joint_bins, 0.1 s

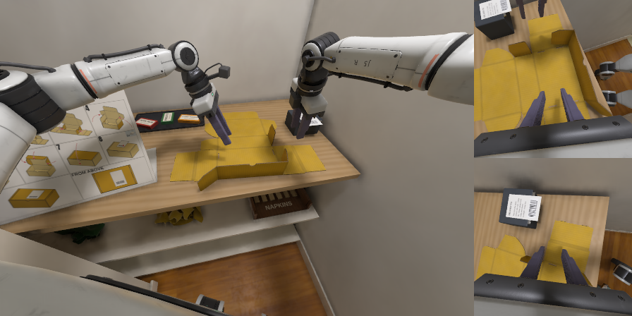R joints 108 4 -117 50 -73 75 -70, 658 -89 964, 27 -8 -96, -90 -39 -22, 44. L joints 96 38 -91 77 108 -77 -39, 573 150 957, 8 -37 -93, -97 -23 0, 40. Torso joints 324. Base. Head 13 45. Camera 149 18 1296, 69 16 -71, 22 -98 0

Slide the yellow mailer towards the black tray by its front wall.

128 128 128 128 130 130 141 88 128 128 128 128 128 128 128 80 128 128 128 128 128 128
